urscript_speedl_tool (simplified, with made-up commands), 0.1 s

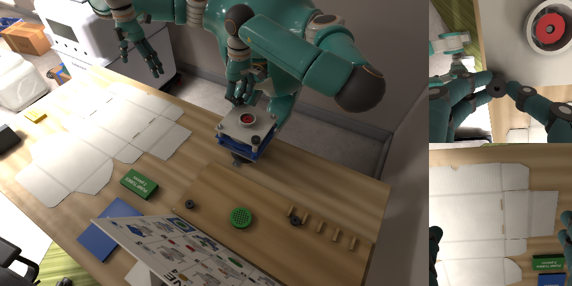R -262 449 709, 0 100 0, 83 0 -56, 126, tips 0 -75 146, 12 74 147, -12 74 147. L 40 515 598, 0 100 0, -66 0 -76, 13, tips 0 14 145, 12 -16 146, -12 -16 146. Base. Camera 1406, -5 77 64, 100 7 0

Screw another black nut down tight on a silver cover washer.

right: speedl(in_tool([0.000, 0.000, 0.000, 0.00, 0.00, 0.00]), a=5)
right: rq_move(0)
right: set_thumb([0.000, 0.000, 0.000])
right: set_index([0.000, 0.000, 0.000])
right: set_middle([0.000, 0.000, 0.000])
left: speedl(in_tool([-0.007, -0.005, 0.001, 0.02, 0.00, 1.98]), a=5)
left: rq_move(255)
left: set_thumb([0.000, 0.000, 0.000])
left: set_index([0.000, 0.000, 0.000])
left: set_middle([0.000, 0.000, 0.000])
set_base([0.000, 0.000, 0.00])
